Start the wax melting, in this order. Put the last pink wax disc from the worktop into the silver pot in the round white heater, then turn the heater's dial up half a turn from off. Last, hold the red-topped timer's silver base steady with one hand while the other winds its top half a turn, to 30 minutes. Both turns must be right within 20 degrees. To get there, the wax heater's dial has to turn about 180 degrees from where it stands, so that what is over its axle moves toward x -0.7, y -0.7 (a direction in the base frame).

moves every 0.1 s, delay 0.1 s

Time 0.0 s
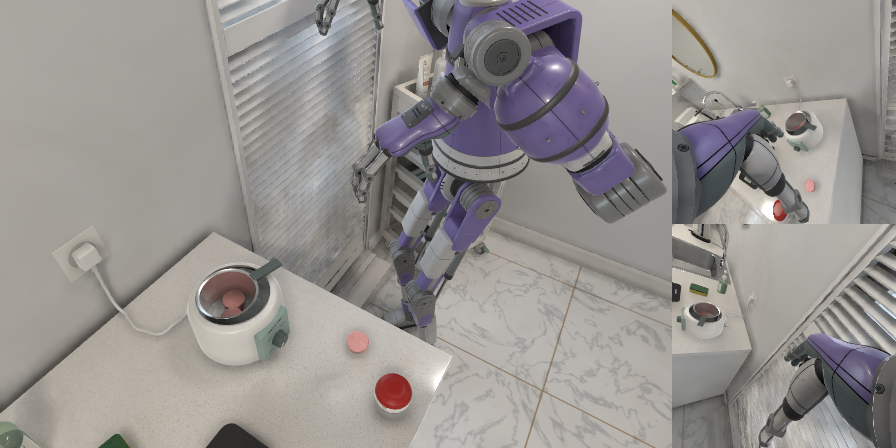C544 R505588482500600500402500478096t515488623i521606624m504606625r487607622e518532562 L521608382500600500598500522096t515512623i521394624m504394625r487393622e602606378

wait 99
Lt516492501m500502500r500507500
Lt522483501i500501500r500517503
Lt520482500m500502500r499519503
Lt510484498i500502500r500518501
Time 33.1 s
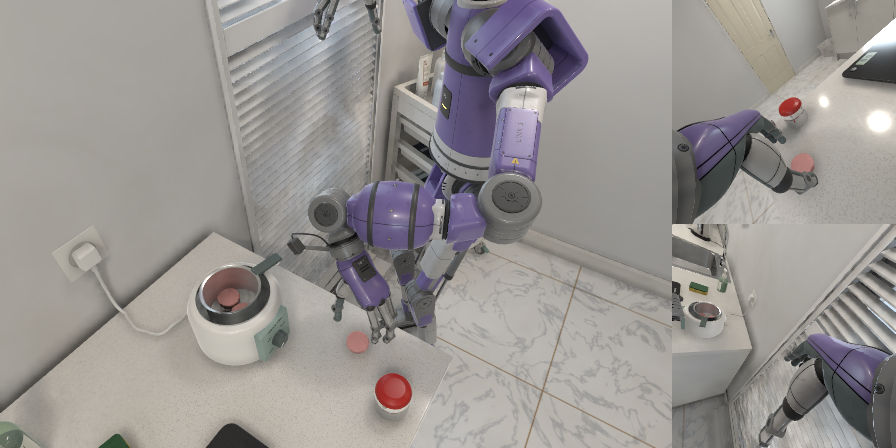C544 R505590482500600500402500478096t515488623i521606624m504606625r487607622e524528562 L509679366498600492433505574071t539489623i521409626m504396625r487423622e567624383

hold
hold
hold
hold
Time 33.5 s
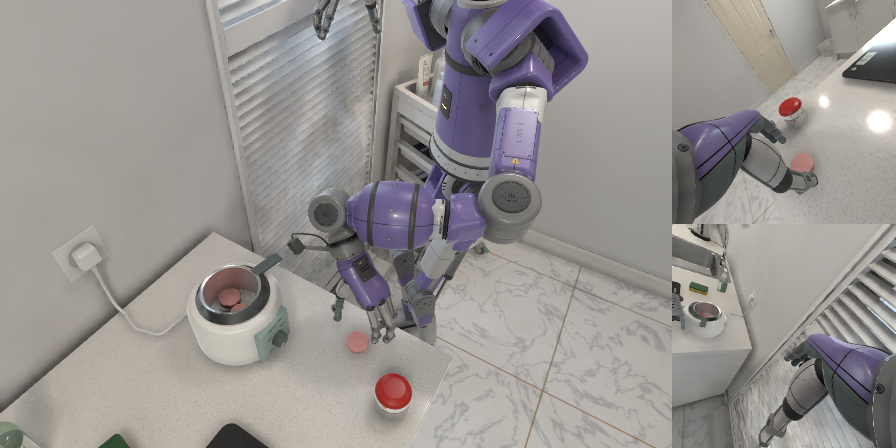C544 R505590482500600500402500478096t515488623i521606624m504606625r487607622e524528562 L509679366498600492433505574071t539489623i521409626m504396625r487423622e567624383

hold
hold
hold
hold
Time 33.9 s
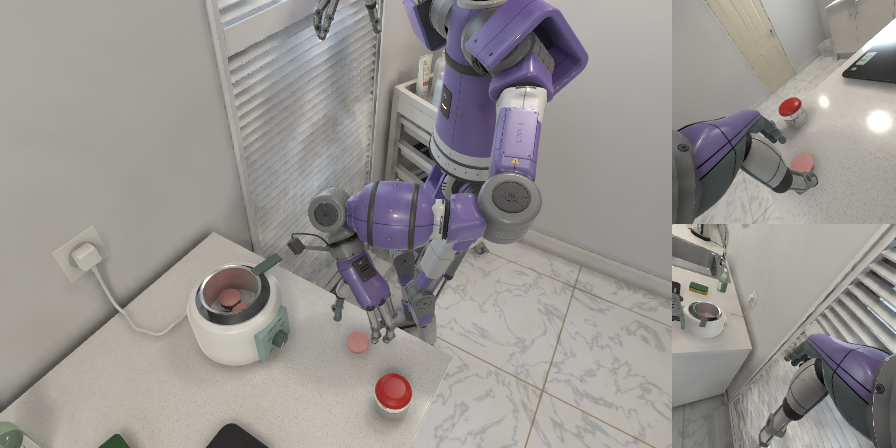C544 R505590482500600500402500478096t515488623i521606624m504606625r487607622e524528562 L509679366498600492433505574071t539489623i521409626m504396625r487423622e567624383

hold
hold
hold
hold
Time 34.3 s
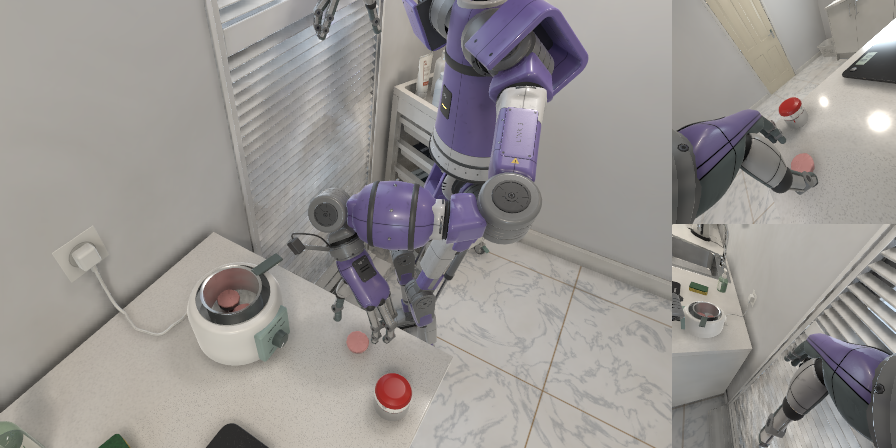C544 R505590482500600500402500478096t515488623i521606624m504606625r487607622e524528562 L509679366498600492433505574071t539489623i521409626m504396625r487423622e567624383

hold
hold
hold
hold
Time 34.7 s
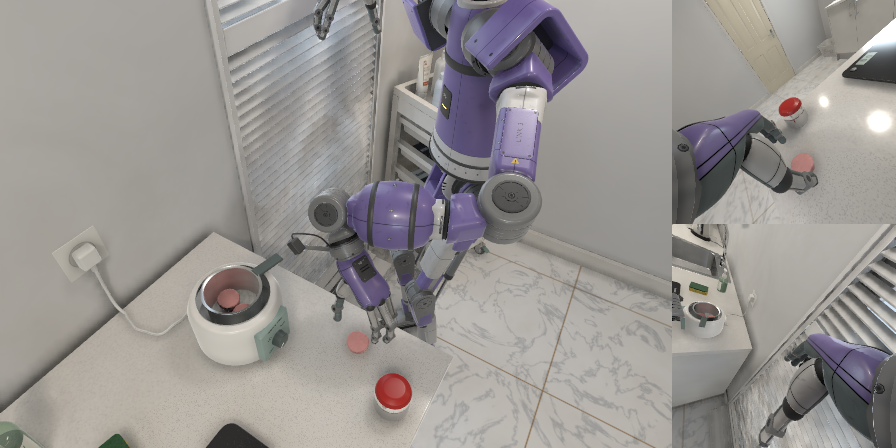C544 R505590482500600500402500478096t515488623i521606624m504606625r487607622e524528562 L509679366498600492433505574071t539489623i521409626m504396625r487423622e567624383

hold
hold
hold
hold
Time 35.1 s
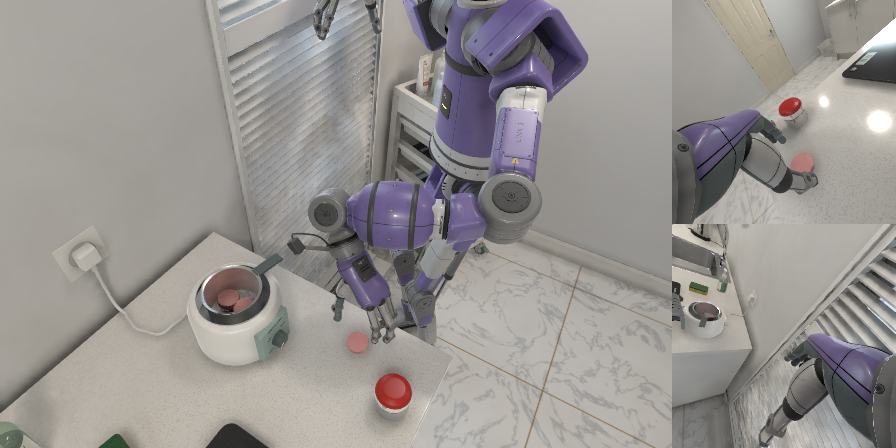C544 R505590482500600500402500478096t515488623i521606624m504606625r487607622e524528562 L509679366498600492433505574071t539489623i521409626m504396625r487423622e567624383

hold
hold
hold
hold
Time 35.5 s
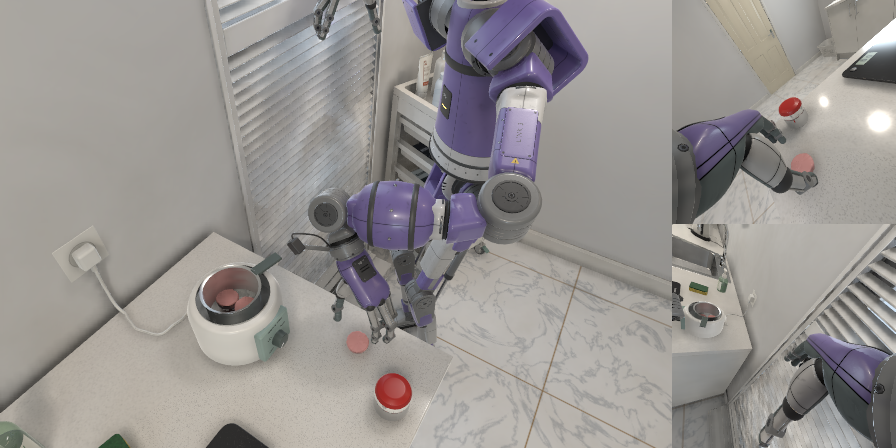C544 R505590482500600500402500478096t515488623i521606624m504606625r487607622e524528562 L509679366498600492433505574071t539489623i521409626m504396625r487423622e567624383

hold
hold
hold
hold
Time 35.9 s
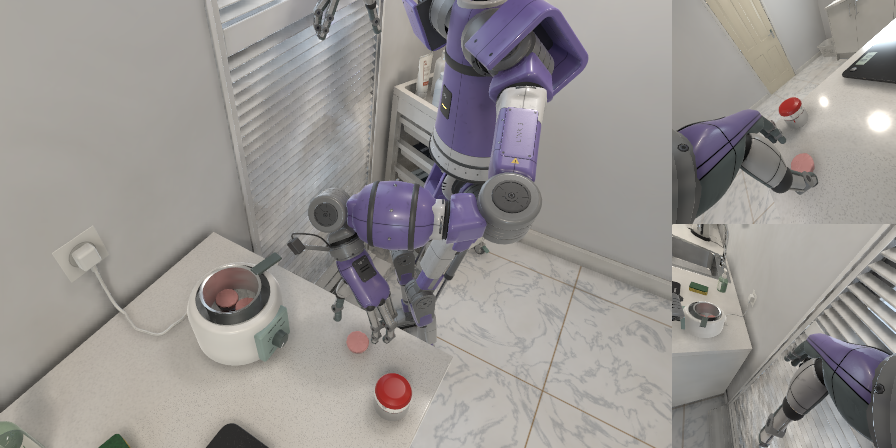C544 R505590482500600500402500478096t515488623i521606624m504606625r487607622e524528562 L509679366498600492433505574071t539489623i521409626m504396625r487423622e567624383

hold
hold
hold
hold
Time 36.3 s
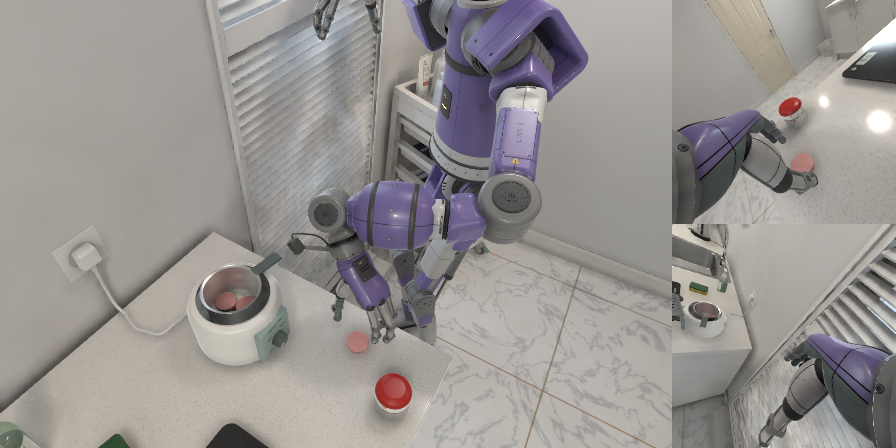C544 R505590482500600500402500478096t515488623i521606624m504606625r487607622e524528562 L509679366498600492433505574071t539489623i521409626m504396625r487423622e567624383

hold
hold
hold
hold
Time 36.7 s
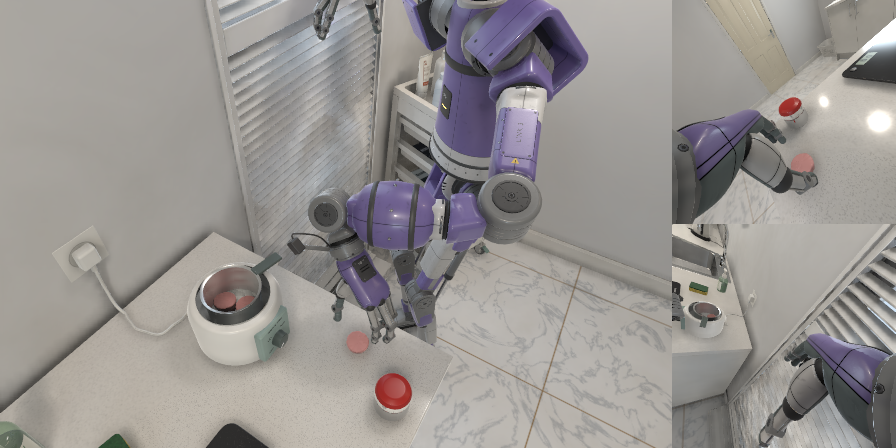C544 R505590482500600500402500478096t515488623i521606624m504606625r487607622e524528562 L509679366498600492433505574071t539489623i521409626m504396625r487423622e567624383

hold
hold
hold
hold
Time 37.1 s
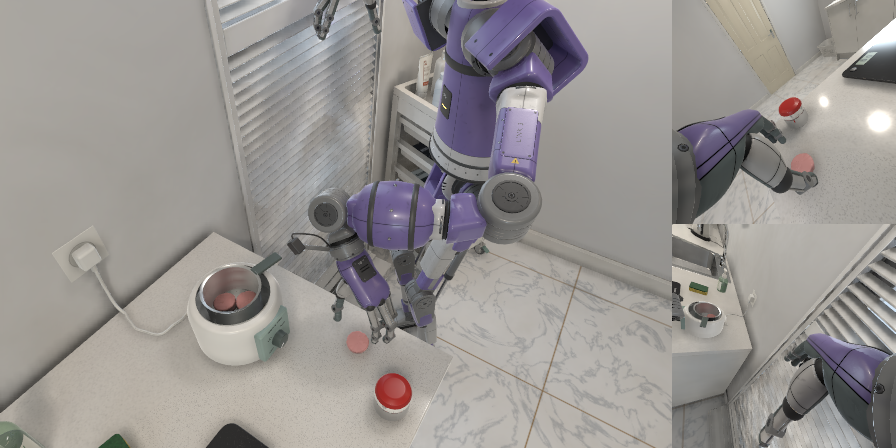C544 R505590482500600500402500478096t515488623i521606624m504606625r487607622e524528562 L509679366498600492433505574071t539489623i521409626m504396625r487423622e567624383

hold
hold
hold
hold
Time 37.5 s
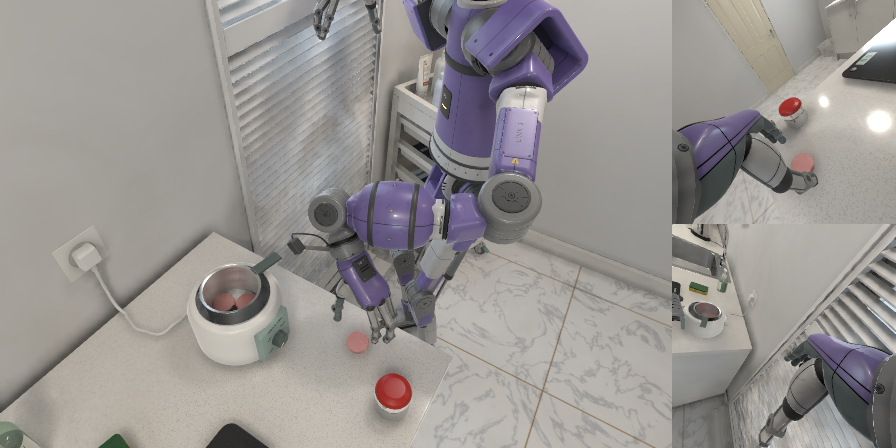C544 R505590482500600500402500478096t515488623i521606624m504606625r487607622e524528562 L509679366498600492433505574071t539489623i521409626m504396625r487423622e567624383

hold
hold
hold
hold
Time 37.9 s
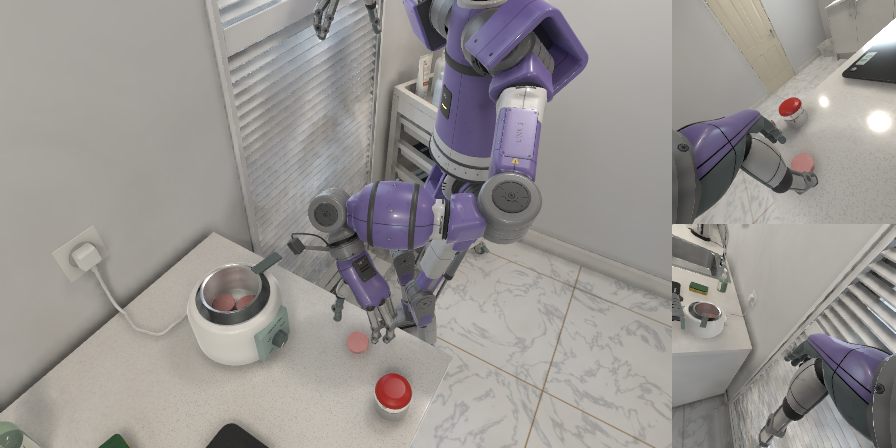C544 R505590482500600500402500478096t515488623i521606624m504606625r487607622e524528562 L509679366498600492433505574071t539489623i521409626m504396625r487423622e567624383

hold
hold
hold
hold
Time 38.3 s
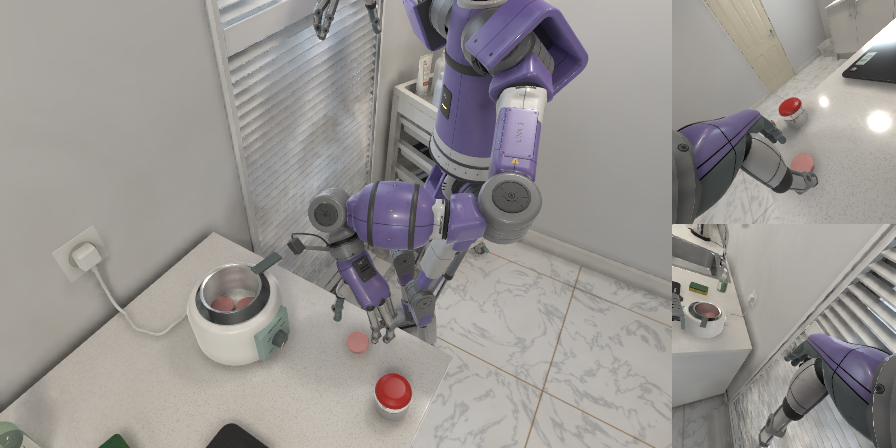C544 R505590482500600500402500478096t515488623i521606624m504606625r487607622e524528562 L509679366498600492433505574071t539489623i521409626m504396625r487423622e567624383

hold
hold
hold
hold
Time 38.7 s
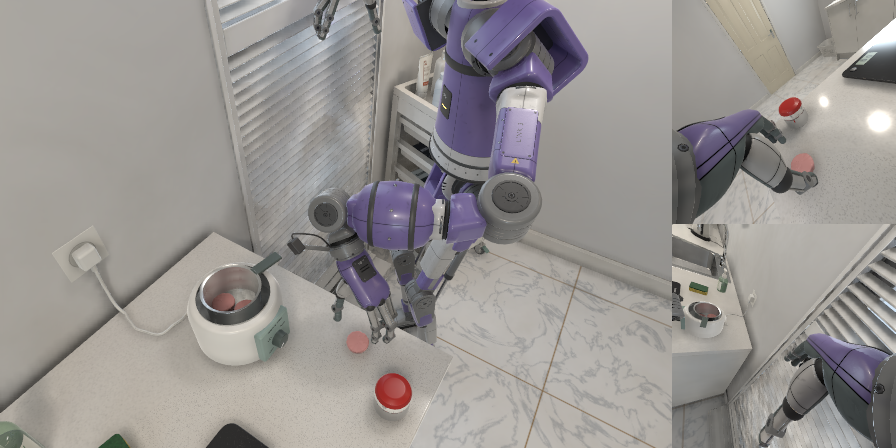C544 R505590482500600500402500478096t515488623i521606624m504606625r487607622e524528562 L509679366498600492433505574071t539489623i521409626m504396625r487423622e567624383

hold
hold
hold
hold
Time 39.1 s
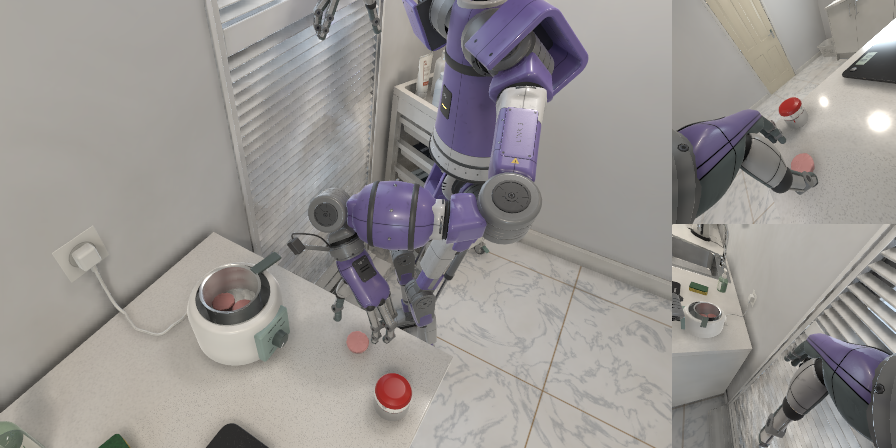C544 R505590482500600500402500478096t515488623i521606624m504606625r487607622e524528562 L509679366498600492433505574071t539489623i521409626m504396625r487423622e567624383

hold
hold
hold
hold
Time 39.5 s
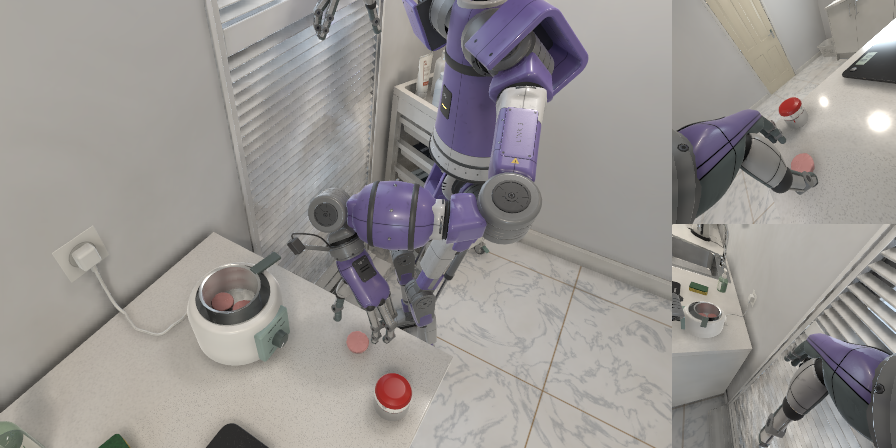C544 R505590482500600500402500478096t515488623i521606624m504606625r487607622e524528562 L509679366498600492433505574071t539489623i521409626m504396625r487423622e567624383

hold
hold
hold
hold
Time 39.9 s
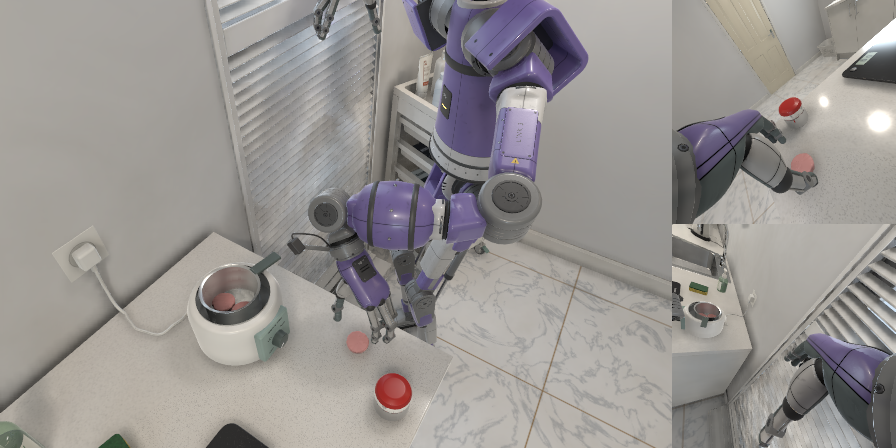C544 R505590482500600500402500478096t515488623i521606624m504606625r487607622e524528562 L509679366498600492433505574071t539489623i521409626m504396625r487423622e567624383

hold
hold
hold
hold
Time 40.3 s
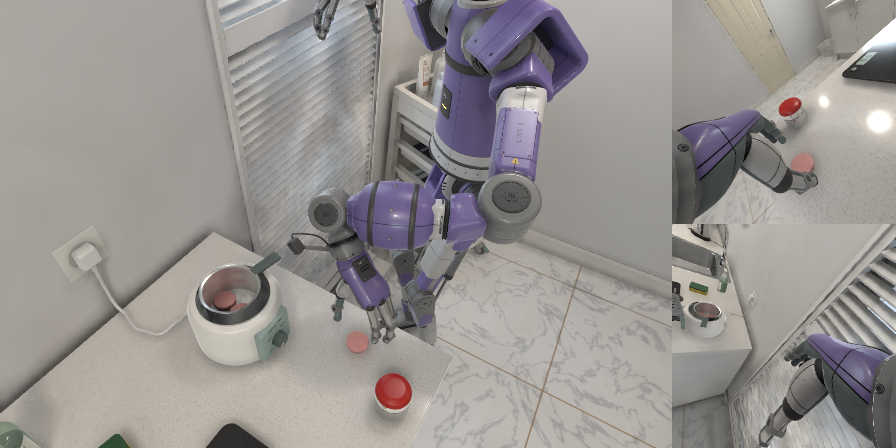C544 R505590482500600500402500478096t515488623i521606624m504606625r487607622e524528562 L509679366498600492433505574071t539489623i521409626m504396625r487423622e567624383

hold
hold
hold
hold
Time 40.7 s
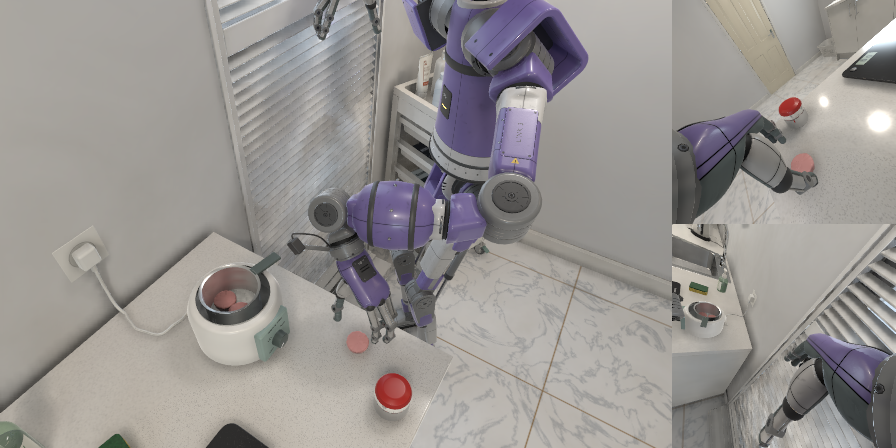C544 R505590482500600500402500478096t515488623i521606624m504606625r487607622e524528562 L509679366498600492433505574071t539489623i521409626m504396625r487423622e567624383

hold
hold
hold
hold
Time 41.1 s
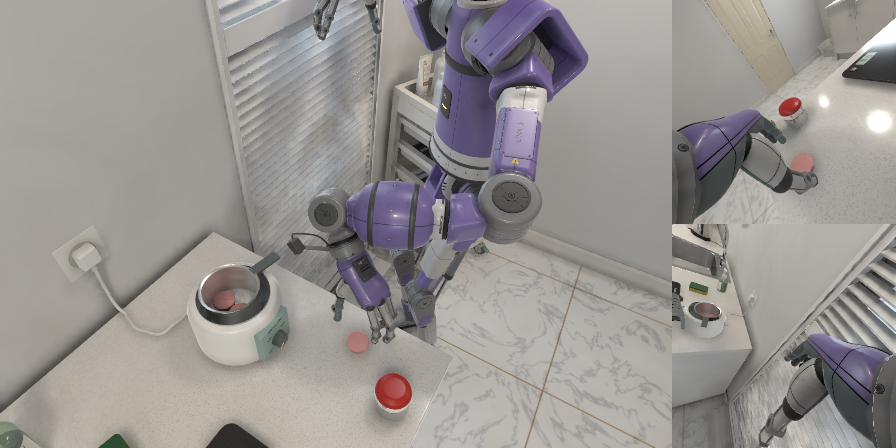C544 R505590482500600500402500478096t515488623i521606624m504606625r487607622e524528562 L509679366498600492433505574071t539489623i521409626m504396625r487423622e567624383

hold
hold
hold
hold
